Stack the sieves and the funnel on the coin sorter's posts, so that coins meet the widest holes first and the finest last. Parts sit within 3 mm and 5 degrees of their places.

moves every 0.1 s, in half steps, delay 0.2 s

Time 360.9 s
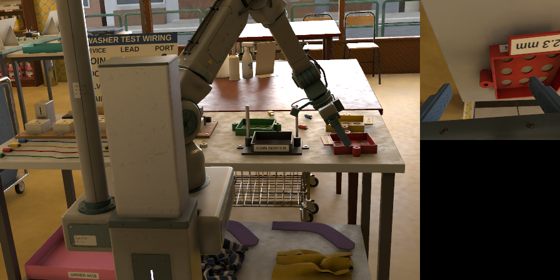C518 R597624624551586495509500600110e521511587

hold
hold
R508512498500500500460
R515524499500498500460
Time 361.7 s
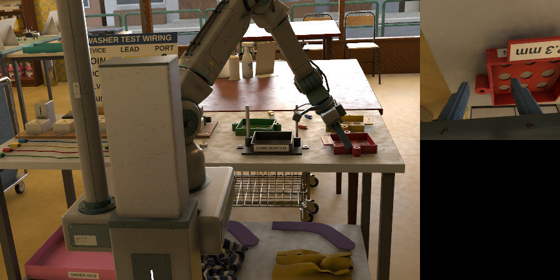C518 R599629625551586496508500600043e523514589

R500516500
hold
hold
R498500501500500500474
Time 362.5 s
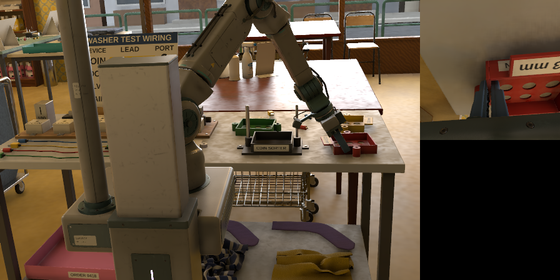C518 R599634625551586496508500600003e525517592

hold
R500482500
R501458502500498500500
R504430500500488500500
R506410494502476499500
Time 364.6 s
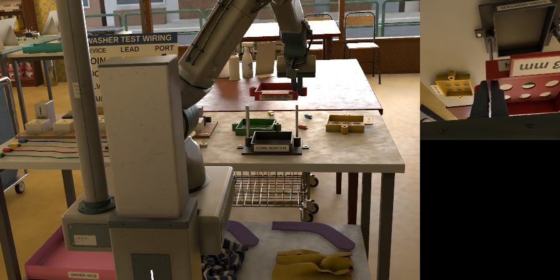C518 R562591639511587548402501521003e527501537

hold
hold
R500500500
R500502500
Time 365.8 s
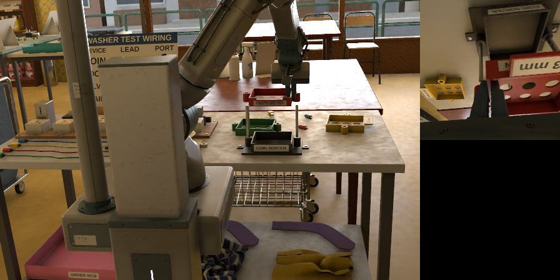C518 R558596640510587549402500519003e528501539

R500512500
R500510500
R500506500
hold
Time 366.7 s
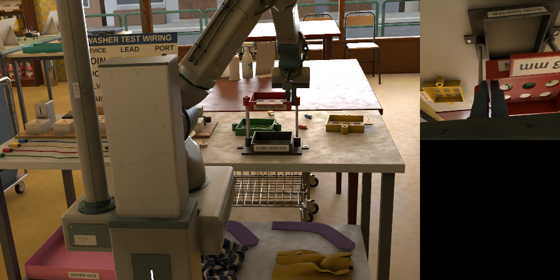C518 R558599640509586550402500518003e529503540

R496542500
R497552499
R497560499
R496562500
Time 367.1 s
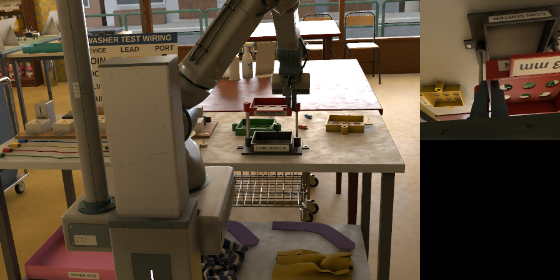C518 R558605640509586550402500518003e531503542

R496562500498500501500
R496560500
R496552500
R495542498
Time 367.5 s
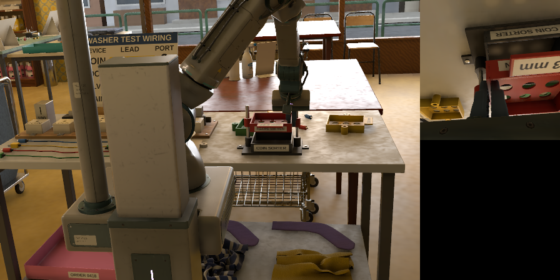C518 R558618640509586549402500518003e534506550

R495528498
R496518500
hold
hold
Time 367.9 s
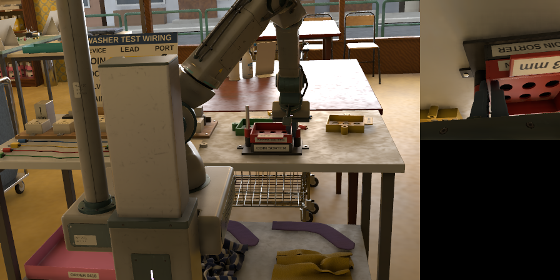C518 R558625641510586550402500518003e535509556

R500500500500500500500
hold
hold
hold
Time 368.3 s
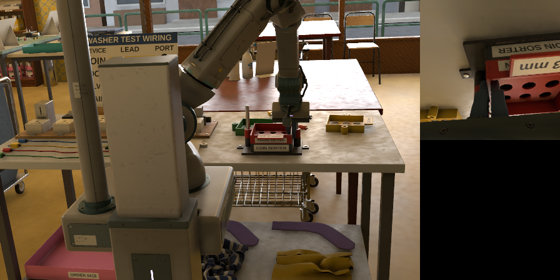C518 R558625641510586549402501518003e535509557

R498500501500500500523
hold
R500500500
hold
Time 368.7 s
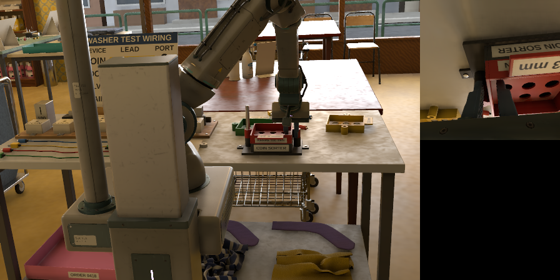C518 R558625641510586549402501518026e535509557

hold
R498488501501500502500
R496472500501498502500
R489446504500488500500
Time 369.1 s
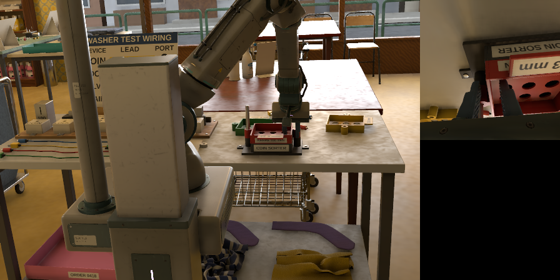C518 R558625641510586549402501518026e535509557

R474424512500476500500
R455418522501464502500
R436426533503456501500
R425436546503448501500
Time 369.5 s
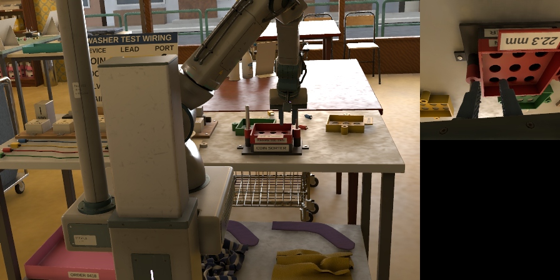C518 R554613642504587550400500507026e536508547

R422444554503444501500
R428454564503442501500
R434462575501440502500
R444476585501438502500
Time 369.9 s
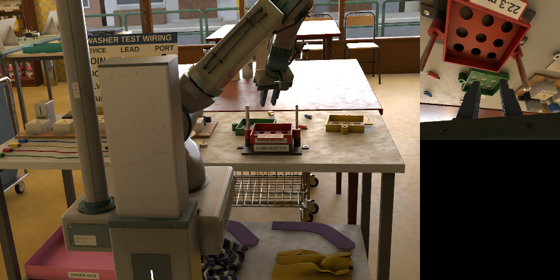C518 R539600652485586549405500469026e542514542

R456488590503438501500
R464506593503438501500
R470524591502442499500
R477552579500446500500
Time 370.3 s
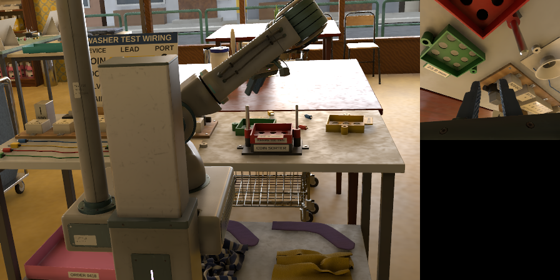C518 R528595670464586537428500431026e551529558

R481574561501450502500e496598605
R487588539503456501500e494592581
R492590523502462499500e490576558
R496572509502476499500
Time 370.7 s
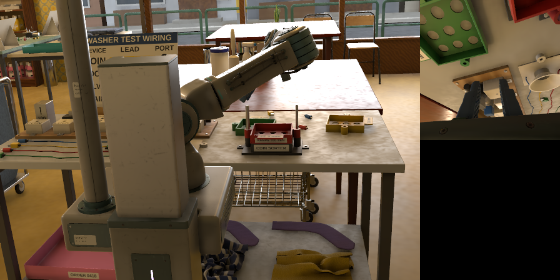C518 R523607685452585520460499408026e552548583

R497550504502490499500
R502526499
R499508498500500500500
hold
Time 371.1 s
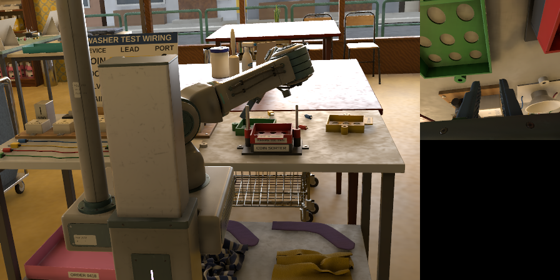C518 R523621687450585513475500403026e551560592

hold
R498510501
R496522500
R496536500
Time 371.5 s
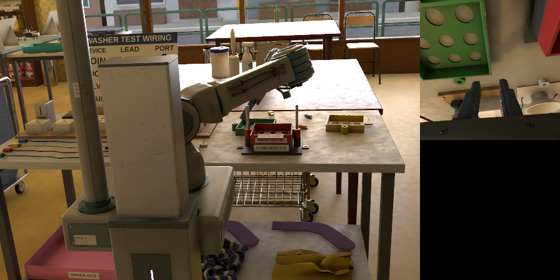C518 R523622687449585513475500403026e551561592

R496542500
R496542500
R497536499
R499530498
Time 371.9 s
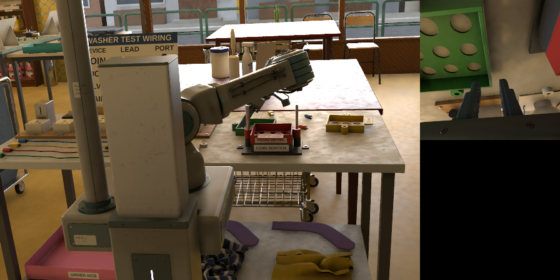C518 R522629687449585513475500403026e552564593

R500524500
R500512500
hold
hold
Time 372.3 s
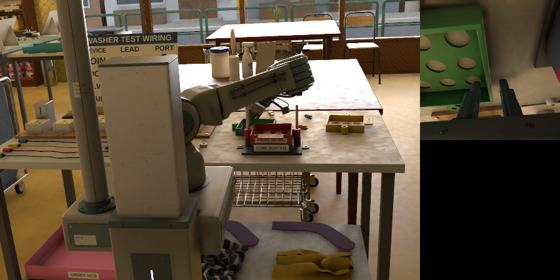C518 R522635687449585513475500403026e552567593

R500500500500500500474
hold
hold
hold
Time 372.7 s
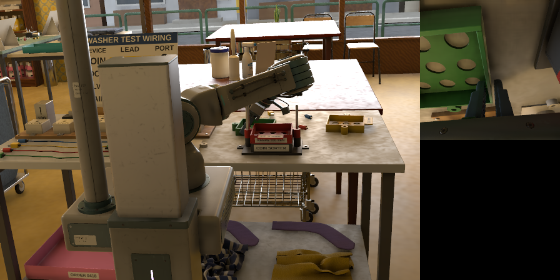C518 R522635687449585513475500403004e552567593

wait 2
R498480501e501496497
R498460501500504500500
R495440507500520500500
R492432514500538500500
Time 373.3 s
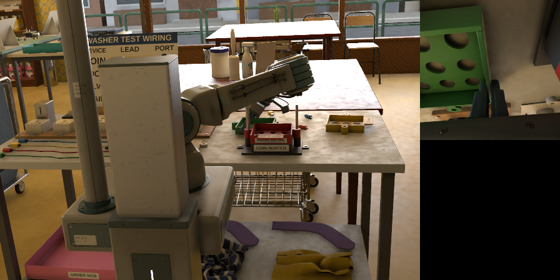C518 R521633688449585513475500403003e552567593

R493434517500552500500
R496442518500560500500
R502450520500564500500e489424472
R509456520500564500500e480422479
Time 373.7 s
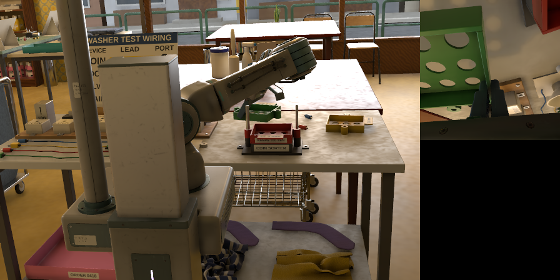C518 R520618691457585530442500418003e552551587

R515462519500564500500e467416486
R519466517500566500500e456410494
R519470515500566500500e444410501
R522472511499564498500
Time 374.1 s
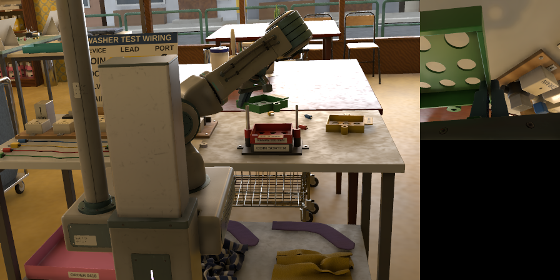C518 R522611694473585545414500449003e548539584

R527476508497564499500
R530476504499566498500
R531480499499566498500
R532480496499564498500
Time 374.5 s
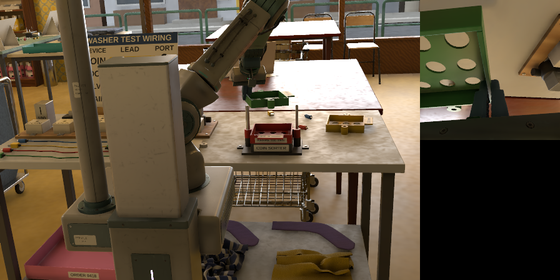C518 R527605697496585553400499494003e534521586

R536482492499564498500e416462525
R538484486499566498500
R540484481499566498500
R539486476497566499500
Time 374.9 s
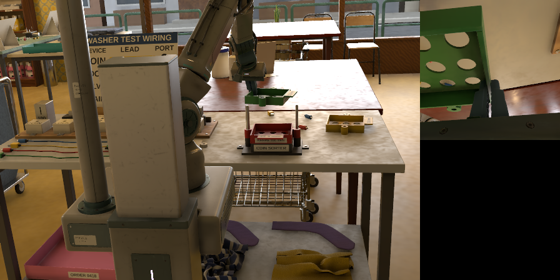C518 R534601695521585549409500540003e515509591

R542488468497566499500
R541490462499566498500
R540490456498566496500e475502516
R539490451496564497500
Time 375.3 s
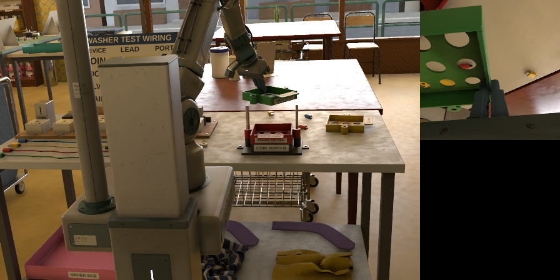C518 R543598690541585534438499578003e502506596

R539492442497564499500
R535490435500564500500
R531486428499562498500
R529488427497556499500
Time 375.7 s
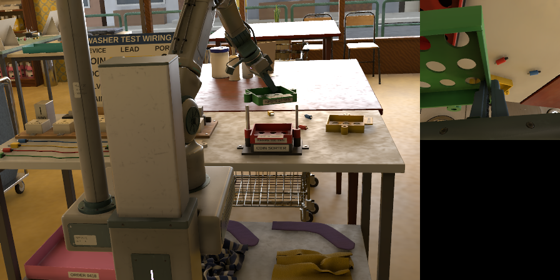C518 R551596679553584511481499598003e498506598

R518498442497540499500
R510506460498522501500
R503506480498510501500
hold
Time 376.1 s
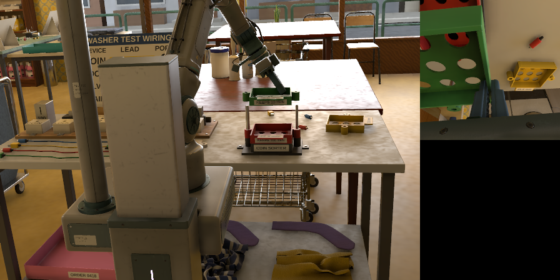C518 R556595665553584491517499599003e496505598

hold
hold
R500500500
R502504499
R504506498
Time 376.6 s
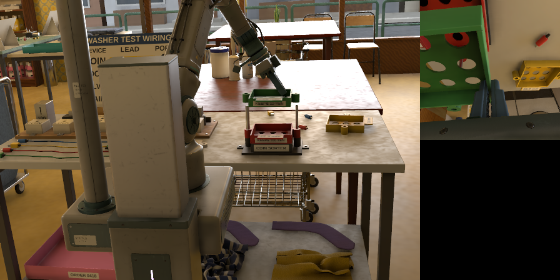C518 R556595664553584490519500598003e496505598

R504508498
R502508499499500498500
R501508497
R499508498
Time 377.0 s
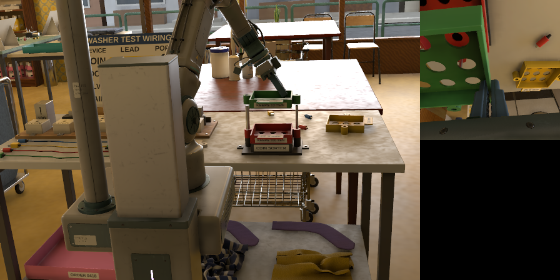C518 R557597664553584490519500598003e497506598

R500508500
R500510500
R500510500
R500508500
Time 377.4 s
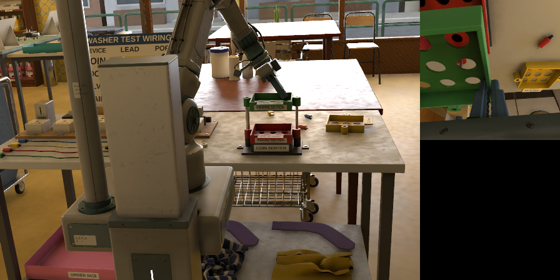C518 R557598663554584490519500598003e497506599

hold
hold
hold
R500512500
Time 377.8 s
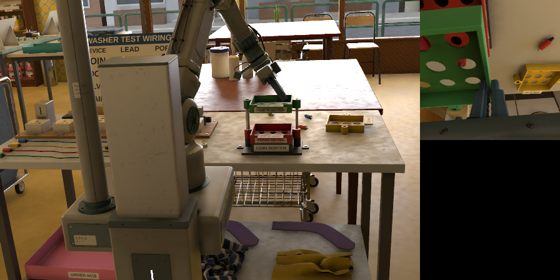C518 R557600664554584490518500598003e497507600

R500530500
R500550500e511518517
R499560498
R501560497
R502552499
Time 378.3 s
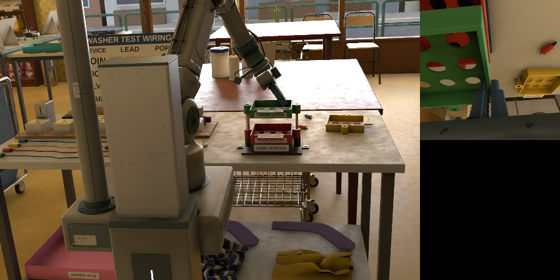C518 R557606664554584490518500598003e498509602

R500536500
R499522498
hold
R499504498
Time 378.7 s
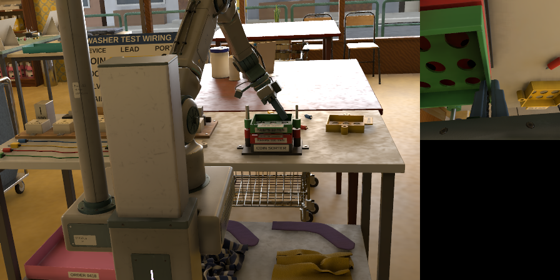C518 R557617664554584490519500598003e499514607

R502504499
hold
R500500500500500500500
hold
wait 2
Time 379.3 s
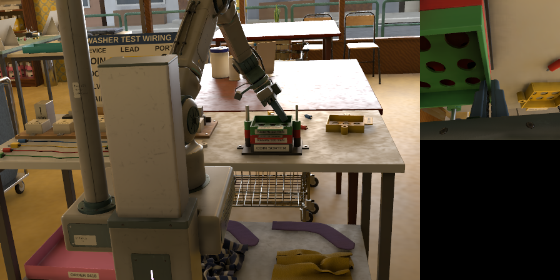C518 R557617664554584491518499598003e498514607

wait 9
R500500500500500500523
hold
hold
hold
R500492500
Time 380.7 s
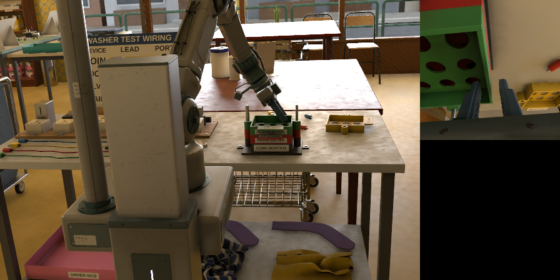C518 R557617664554584491518499598026e498514607

R502474499498500501500
R517462511498488501500
R546464534501466502500
R567474552501448502500
